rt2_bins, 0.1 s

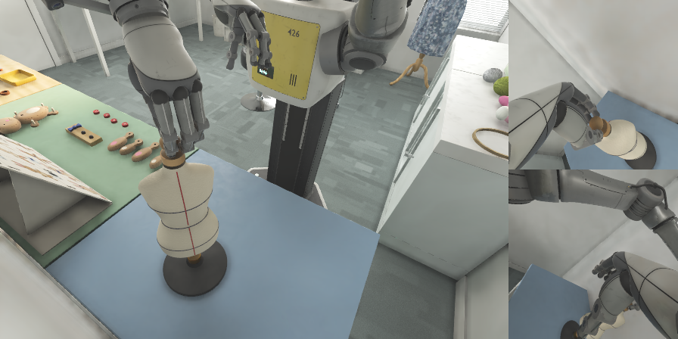R 368 70 382, 28 30 -91, 20 91 36, 101, tips 9 -7 134, 25 110 135, 7 110 135, -11 110 131. L 643 157 372, 0 -1 -100, -26 -97 1, 21, tips 15 -31 134, 25 -69 135, 6 -68 135, -12 -63 131. Base. Camera 811 430 602, -59 -43 -68, -62 78 5

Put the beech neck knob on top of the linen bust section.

0 128 128 128 128 128 128 7 128 128 128 128 128 128 128 128 128 128 128 128 128 128 126 128 128 128 239 128 128 128 128 128 128 128 128 128 128 128 128 128 128 128
